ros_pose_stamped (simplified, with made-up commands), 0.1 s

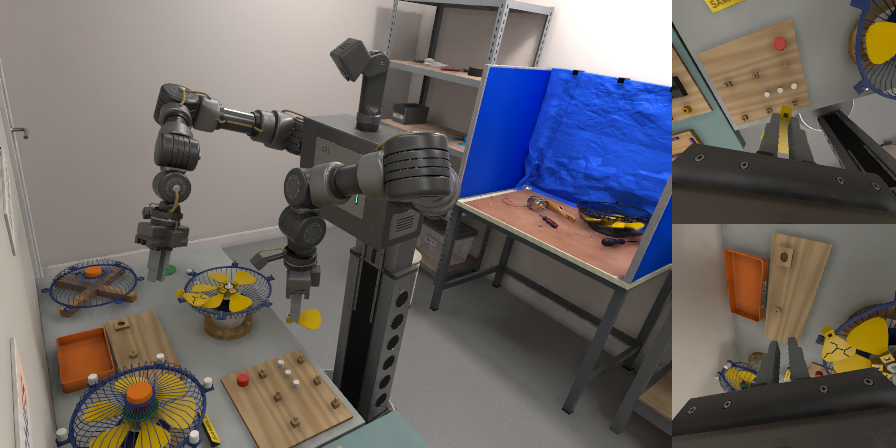R 611 -64 185, 30 21 -93, -90 -27 -35, 13. L 422 214 181, 0 0 -100, -60 -80 0, 13. Base. Camera 927 823 768, -63 -65 -42, -75 66 11
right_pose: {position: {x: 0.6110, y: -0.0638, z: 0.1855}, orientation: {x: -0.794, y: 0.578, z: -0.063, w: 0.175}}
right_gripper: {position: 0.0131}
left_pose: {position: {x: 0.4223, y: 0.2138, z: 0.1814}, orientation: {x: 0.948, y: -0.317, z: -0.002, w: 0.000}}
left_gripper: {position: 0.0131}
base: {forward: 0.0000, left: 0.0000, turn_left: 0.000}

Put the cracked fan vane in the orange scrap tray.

right_pose: {position: {x: 0.5712, y: -0.0685, z: 0.1792}, orientation: {x: -0.834, y: 0.515, z: -0.104, w: 0.166}}
right_gripper: {position: 0.0260}
left_pose: {position: {x: 0.4218, y: 0.2137, z: 0.1817}, orientation: {x: 0.948, y: -0.317, z: -0.001, w: 0.000}}
left_gripper: {position: 0.0000}
